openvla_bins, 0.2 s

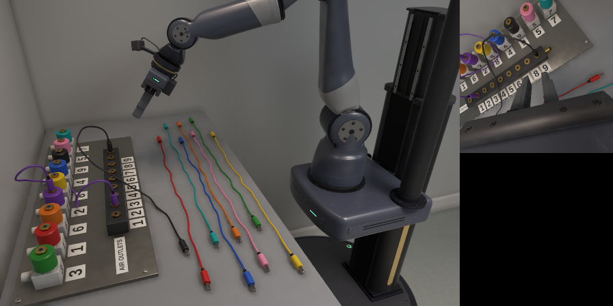R -230 -107 918, -55 78 31, -4 -39 92, 21. Base. Camera 498, 0 -88 -48

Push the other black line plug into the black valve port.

150 118 103 111 159 113 48 128 128 128
